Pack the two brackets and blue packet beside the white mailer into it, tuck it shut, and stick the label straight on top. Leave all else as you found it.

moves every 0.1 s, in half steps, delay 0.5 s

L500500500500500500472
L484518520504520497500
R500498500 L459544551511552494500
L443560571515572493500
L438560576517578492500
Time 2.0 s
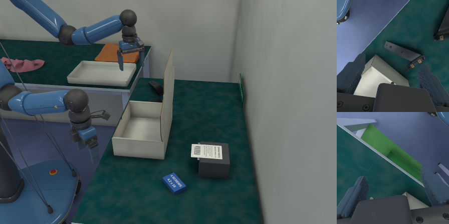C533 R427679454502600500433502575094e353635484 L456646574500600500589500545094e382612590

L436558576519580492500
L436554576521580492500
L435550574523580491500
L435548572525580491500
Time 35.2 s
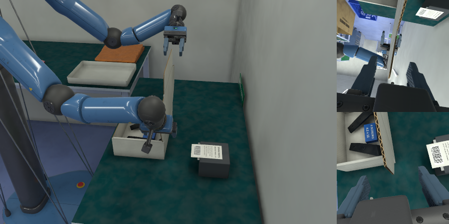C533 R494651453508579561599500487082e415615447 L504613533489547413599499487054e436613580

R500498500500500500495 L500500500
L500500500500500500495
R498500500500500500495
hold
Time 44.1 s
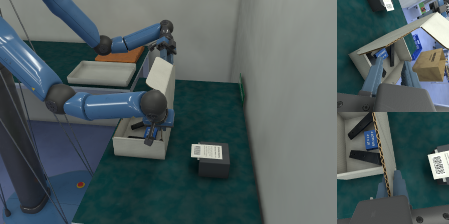C533 R495651459508579561599500487007e415617449 L500639560500554416424445465034e425621590

L500510451507518486500
L496500460
L496498480
L497500496
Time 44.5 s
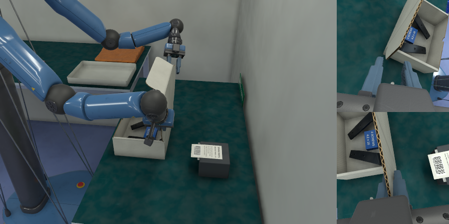C533 R495651459508579561599500487007e415617450 L507649560493575434400491501034e433616586

L498500500
hold
L500498500500500500495
L498498500
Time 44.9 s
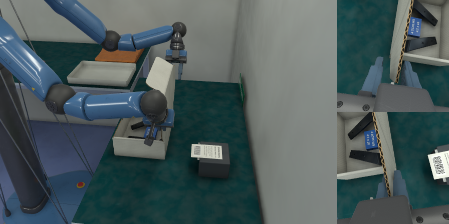C533 R495651459508579561599500487007e415617450 L507651551492579439401500514034e433616581

R498500500500504500500 L496498501500496500500
R492500502500514500500 L492500502498486500495
R486500503500524498500 L488500500498476500500
R481500506499532496500 L480498500499468496495
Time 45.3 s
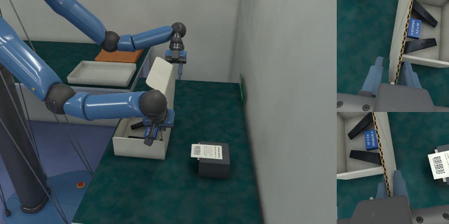C533 R495651459508579561599500487007e415617450 L507651551492579439401500513034e432616581

R477500509499540494500 L475498499499460494500
R473502509501546494500 L473502497499454494495
R474502511501550494500 L471502496497450495500
R475502515501554494500 L470502492494448493495
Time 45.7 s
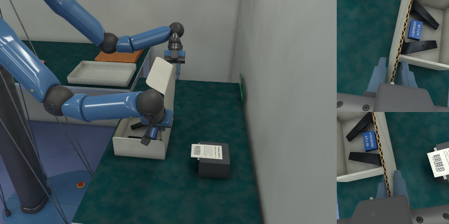C533 R493651460515579560597499477007e411621451 L505651551498578438400500503024e428620581

R475504517503554493500 L471504488494448493500
R477504519503554493500 L475504487494446493497
R480504522505554493500 L474504485494446493500
R480506522504554491500 L477506486493446493500
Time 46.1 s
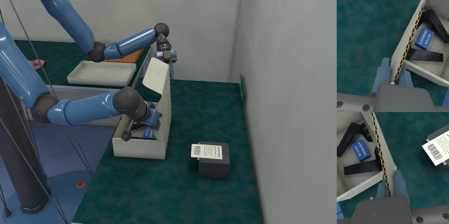C533 R488652462538577551584495446007e394632457 L500651550523577441405505469015e411632580

R482506524504552491500 L478506484493446493497
R484508524506552491500 L480506482491446494500
R488508523506552491500 L482508479490448492500
R490508522508550490500 L485508478491450494500
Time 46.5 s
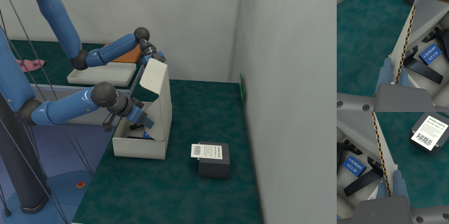C533 R483652466560573532554493416007e376639465 L493652548549573453426507433008e390639577

R492508522508546490500 L488508480489454494500
R494508520506538491500 L489508484489462494500
R493510514503526487500 L489510488492474489500
R487514507500514482500 L485516495492486483500
